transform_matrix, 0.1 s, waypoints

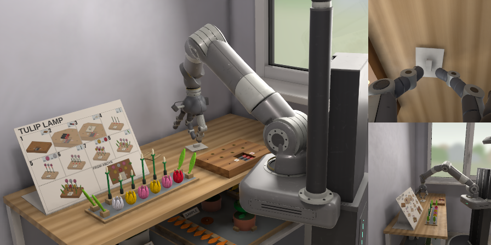R 560 -379 857, -1 1 -100, 83 -56 -2, 21, tips 0 -24 176, 30 124 157, 0 21 178, -30 125 157. Base. Camera -342 1381 1608, 45 -83 -33, -89 -46 -6
matrix: 0.561 0.828 -0.012 0.560 0.828 -0.561 0.010 -0.379 0.002 -0.016 -1.000 0.857; gripper: 0.021; thumb: 0.000 -0.024 0.176; index: 0.030 0.124 0.157; middle: 0.000 0.021 0.178; ring: -0.030 0.125 0.157
base: 0.000 0.000 0.000

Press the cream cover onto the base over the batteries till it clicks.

matrix: 0.572 0.820 -0.007 0.559 0.820 -0.572 0.013 -0.380 0.007 -0.013 -1.000 0.858; thumb: 0.000 -0.023 0.176; index: 0.030 0.125 0.157; ring: -0.030 0.124 0.156
